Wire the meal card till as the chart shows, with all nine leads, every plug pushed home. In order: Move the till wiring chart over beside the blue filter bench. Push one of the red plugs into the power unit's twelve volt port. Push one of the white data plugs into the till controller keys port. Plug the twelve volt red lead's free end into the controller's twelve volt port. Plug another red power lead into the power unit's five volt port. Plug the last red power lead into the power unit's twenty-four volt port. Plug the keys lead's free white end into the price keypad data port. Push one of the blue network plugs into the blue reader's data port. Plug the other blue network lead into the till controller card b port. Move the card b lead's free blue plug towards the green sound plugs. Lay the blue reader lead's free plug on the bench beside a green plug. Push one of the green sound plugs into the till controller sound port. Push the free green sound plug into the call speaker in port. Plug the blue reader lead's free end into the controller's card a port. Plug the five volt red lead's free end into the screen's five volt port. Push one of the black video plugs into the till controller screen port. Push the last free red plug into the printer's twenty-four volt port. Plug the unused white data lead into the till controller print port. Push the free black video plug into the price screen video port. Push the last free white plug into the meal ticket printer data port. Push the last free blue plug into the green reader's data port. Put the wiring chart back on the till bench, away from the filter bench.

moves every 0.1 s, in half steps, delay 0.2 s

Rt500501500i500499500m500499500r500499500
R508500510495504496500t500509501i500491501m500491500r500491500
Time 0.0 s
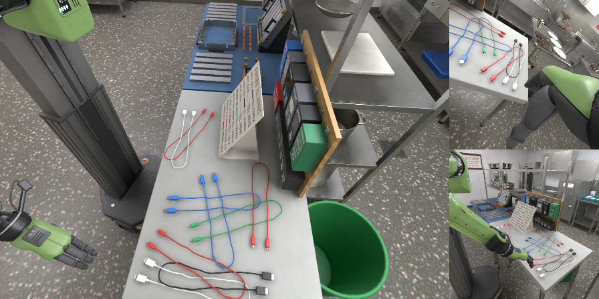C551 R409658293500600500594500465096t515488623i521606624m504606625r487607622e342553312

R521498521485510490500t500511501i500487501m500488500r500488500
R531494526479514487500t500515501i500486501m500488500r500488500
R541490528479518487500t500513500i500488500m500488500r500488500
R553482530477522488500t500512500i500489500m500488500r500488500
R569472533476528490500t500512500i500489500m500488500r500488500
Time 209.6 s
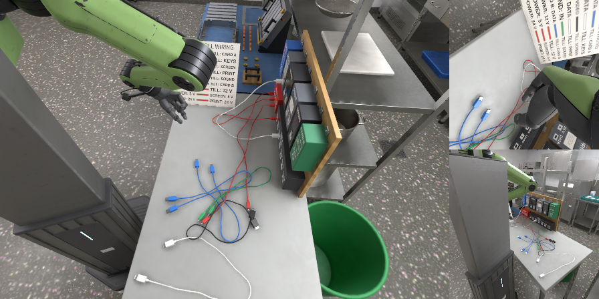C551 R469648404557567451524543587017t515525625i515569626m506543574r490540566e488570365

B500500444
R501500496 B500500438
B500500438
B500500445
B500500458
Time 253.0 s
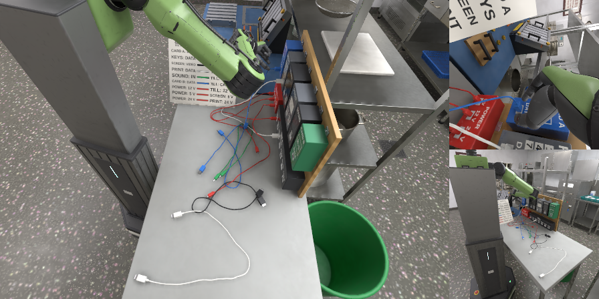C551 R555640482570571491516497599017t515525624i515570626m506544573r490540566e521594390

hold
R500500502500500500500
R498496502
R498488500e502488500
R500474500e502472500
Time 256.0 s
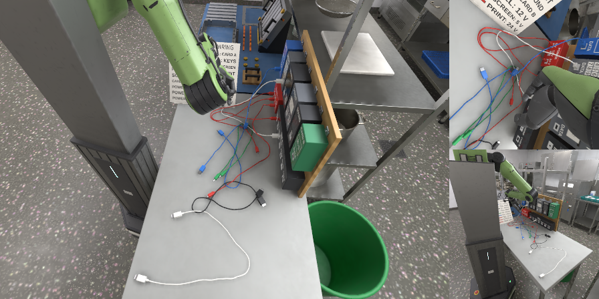C551 R507647423520569430556550566017t515525624i515570626m506544574r490540566e495590370

R459512453486514510500
R477506473492508506500
R492502492
hold
R500500502
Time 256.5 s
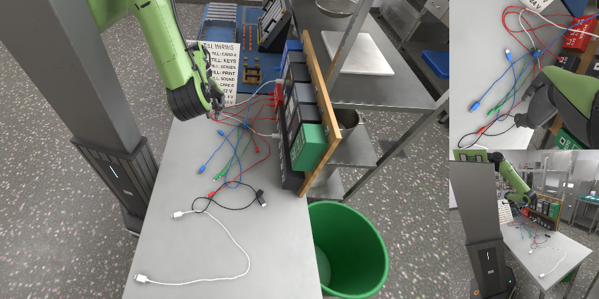C551 R496650410506561421559562552017t515525624i515570626m506544574r490540566e485591364

R500500504502502500500
R501498524512506496500
R503496548524512493500
R506496566532516493500
R506496578538518493500
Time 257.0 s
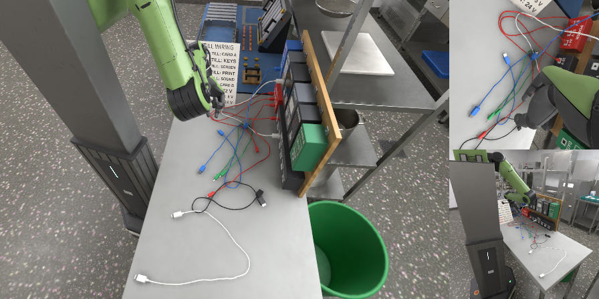C551 R497650416504568427563555555017t515525624i515570626m506544574r490540566e485592365

R505494582540520493500
R507494584540522495500
R507494586540522497500
R507494584540522499500
R510494580538520499500
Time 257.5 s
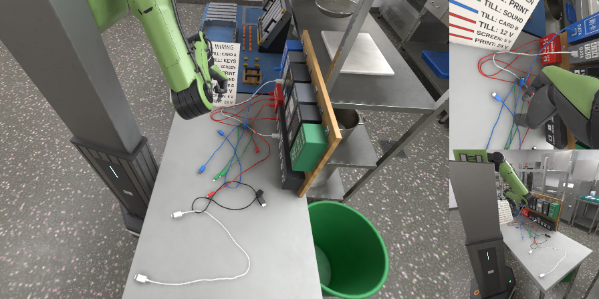C551 R498649437497588453575533557017t515525624i515570626m506544574r490540566e486597371

R510492576536518501500
R506492566530514503500
R504492552524510503500
R503494528514506500500
R502498508
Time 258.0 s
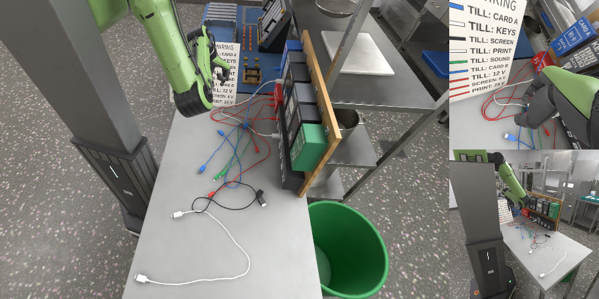C551 R500648460491599486585515551017t515525624i515570626m506544574r490540566e485603379

hold
hold
B500500499
B496500491
B489500476
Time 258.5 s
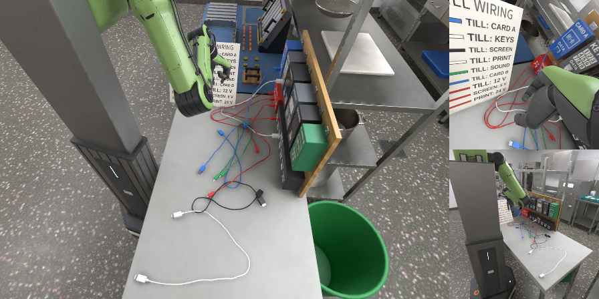C551 R500648461491599488585514551017t515525624i515570626m506544574r490540566e485603380

B481501459
B476501445
R498498490 B472502437
B469502433
B469502434
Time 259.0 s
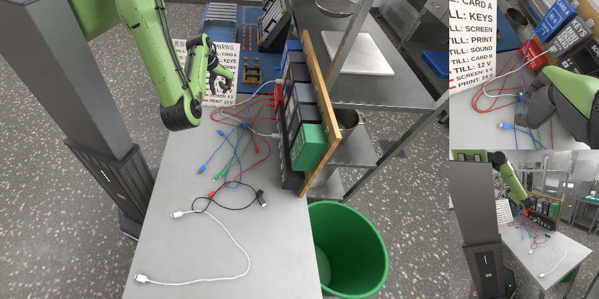C551 R502648435489599489592514536017t515525624i515570626m506544574r490540566e474603358

B472502440
B477501448
B483501462
R502500506 B489500477
hold
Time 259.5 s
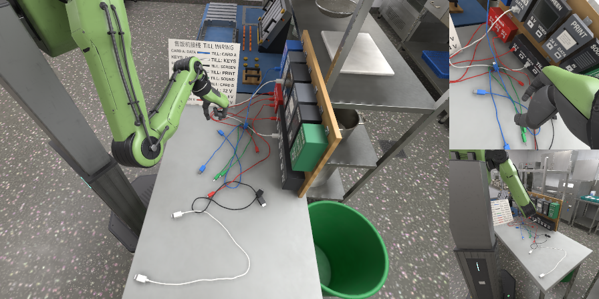C551 R498647402487599492598514516017t515525624i515570626m506544574r490540566e455603332

hold
hold
hold
hold
hold
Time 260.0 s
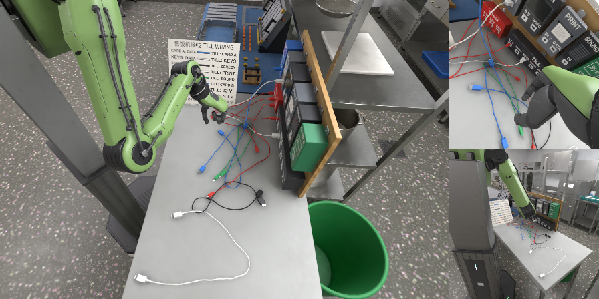C551 R498648401487599492598514515017t515525624i515570626m506544574r490540566e453603331

R500506500
R501518502e500518500
R501532502e502534499
R498542501e500542500
R498550501e496544501
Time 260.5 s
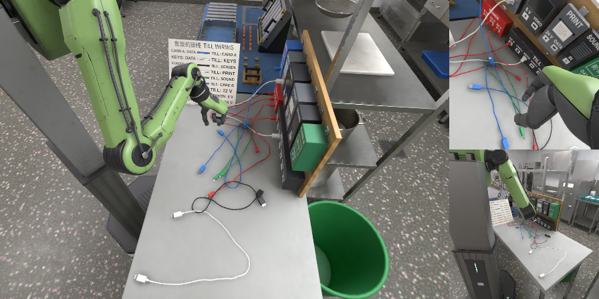C551 R497650401487599492598514515017t515525624i515570626m506544574r490540566e453605331

R498554501e496544500
R498550501e498544501
R498542501e500542500
R500542500e500544500
R500544500e500544500
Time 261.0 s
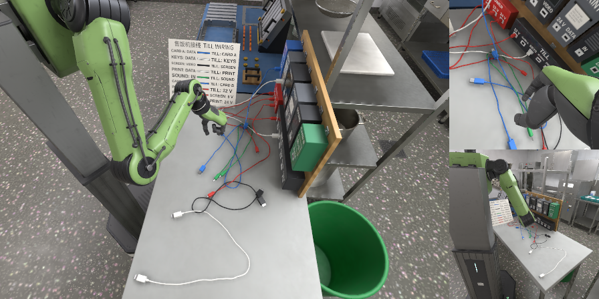C551 R497664401486599492598515515017t515525624i515570626m506544574r490540566e452617331

R500544500e498544501
R499544503e498544501
R499542503e500544500
R498534501e503542501
R500522500e504530500
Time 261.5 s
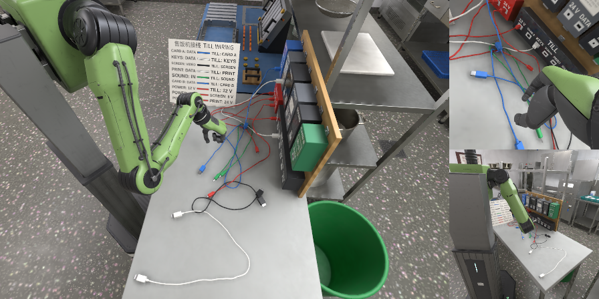C551 R497676401486599492598515515017t515525624i515570626m506544574r490540566e453630331

hold
hold
R515498524511506496500
R535500549525512493500
R548504565535516491500
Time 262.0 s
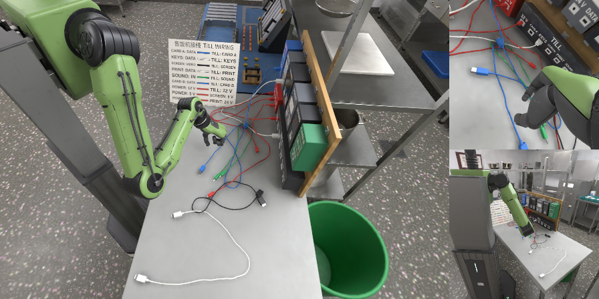C551 R498680401487599493598514514017t515525624i515570626m506544574r490540566e453636331

R556506571542520493500
R562506564547524493500
R569508553547524493500
R577514535543524495500
R584520518539524496500
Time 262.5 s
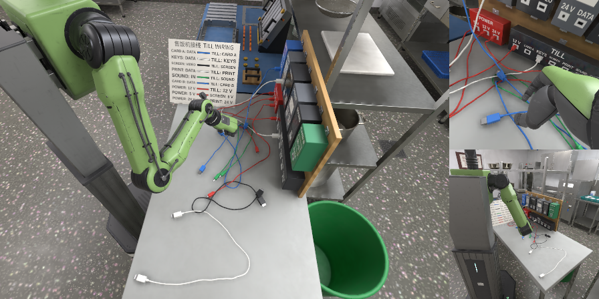C551 R513681420496595531600504499017t515525624i515570626m506544574r490540566e456640338

R570530504529518498500
R548536497517510500500
R526524495508506499500
R509508496
R502500499500500500500
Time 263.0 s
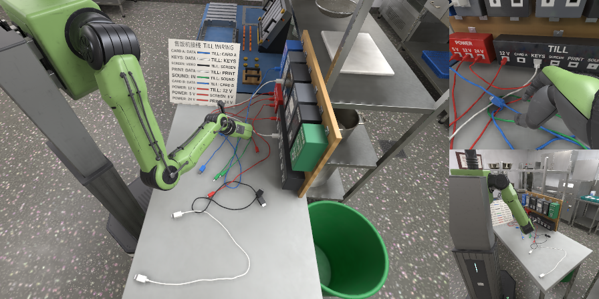C551 R530688424505584554599504484017t515525624i515570626m506544574r490540566e462639340

hold
R501500502t500503500i500495500
R504508516497502503500t500504500
R507518529496504506500i500494500
R508520533t500504500i500496500
R505518526501500502500i500497500
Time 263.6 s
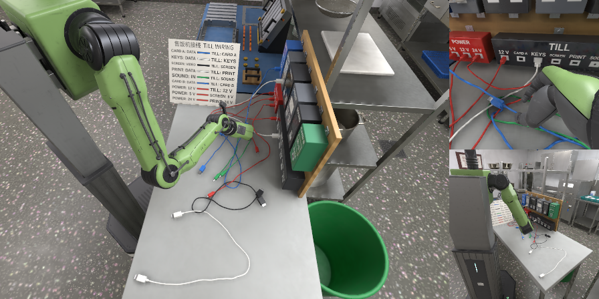C551 R531690427505584554598506482011t515528624i515565626m506544574r490540566e461642345

R504516516503500501500i500496499
R501514508t500506499i501492498m500500498r500500498
R500510506t500501500i500498500m500499500r500500501
R500506504500500500500t500504499i501496499m500500499r500500499
R501502502t499498501i499504501m500500501r500500501
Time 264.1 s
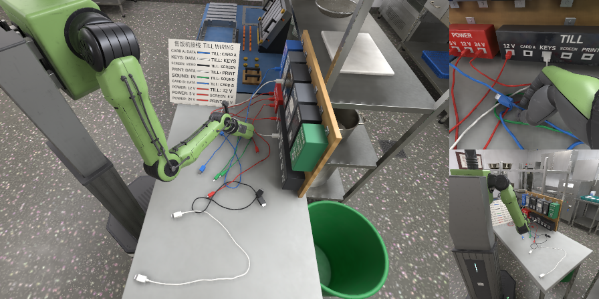C551 R532694432503584554598508482002t516534624i516557625m506543573r490540565e460645351

hold
Rt500501501i500499501
Rt500505500i500496500
Rt500506500i501495500
Rt500506500i501495500
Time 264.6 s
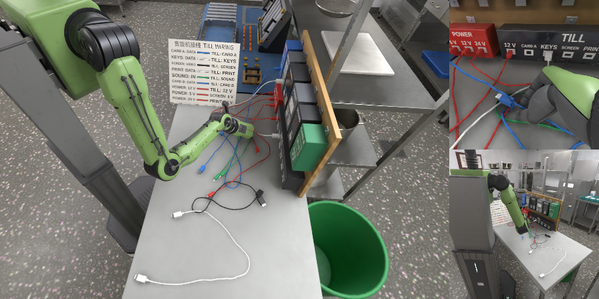C551 R532695432503584554598508482001t515534625i516558626m506544574r490540566e460645351

Rt500505500i501495500
Rt500506500i500495500
Rt500508499i501494498
Rt500509499i501493498
Rt501507498i501496499
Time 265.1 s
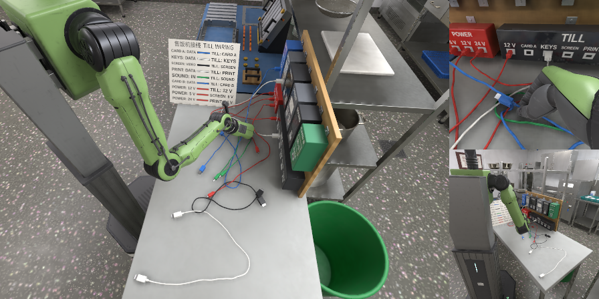C551 R532695432503584554598508482000t515538626i516554626m506544574r490540566e460645351

Rt501511496i501491497m500500499r500500499
Rt501515494i502485495m500500497r500500497
Rt502517494i503484494
Rm500500497r500500497
Rt501517494m500500497r500500497
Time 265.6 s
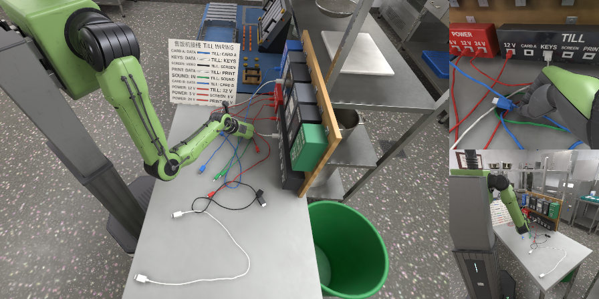C551 R532695432503584554598508482000t515540625i517552626m506544572r490540563e460645351

Rm500500497
Rm500500497r500500497
Rm500500497
R500500500t499519493i499484493m500500497r500501497
R507498497t499520492i499482492m500500497
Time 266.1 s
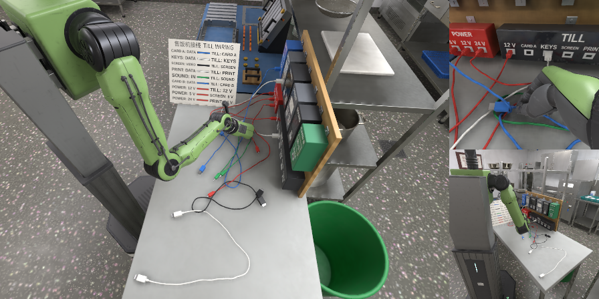C551 R532695432503584554598508482000t518540625i521550626m506544567r490540559e460645351

R515496494499502498500m500500497r500501498
R517492489499502496500t503519492m500501498r500501499
R517490483r500501499
R511492477499502496500m500501499r500501499
R503496469
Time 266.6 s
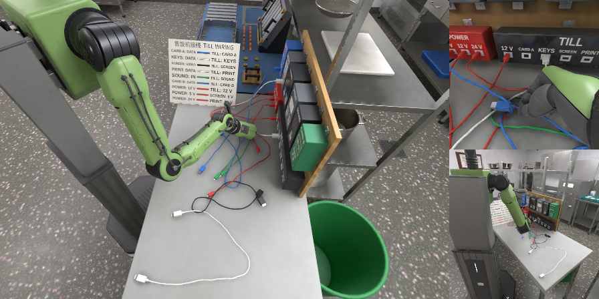C551 R535694430505584554598506481000t514541625i518551626m506544563r490542557e462645351

R496500461
R490502457
R486504456
R485508459501500502500
R488510468
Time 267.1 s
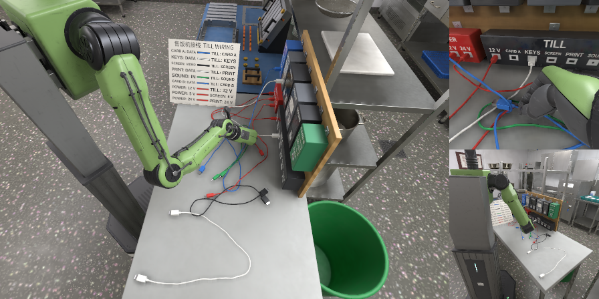C551 R534693419507584553598505480000t514541625i518551626m506545562r490543556e464638339

R491508476501498502500
R493506486
hold
R501500502500500500500
R501500502
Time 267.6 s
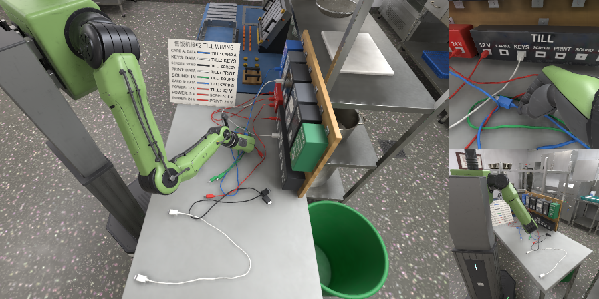C551 R532695414505584554598506481000t514541625i518551626m506545562r490543556e463635334

hold
hold
R491498488
R483498478499498503500
R479498474
R481500473501498504500
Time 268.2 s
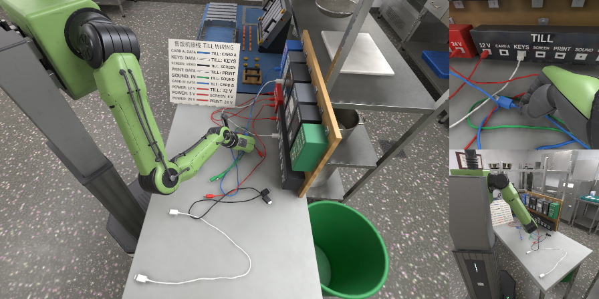C551 R531695412505584554598506481000t514541625i518551626m506545562r490543556e463633331

R485504478
R488504485499500503500
R493502492t502513495i501488495m500499503r500500502
Rt501500499i499501499m500499506r500499505
Rt501491500i498510500m500499510r500499507
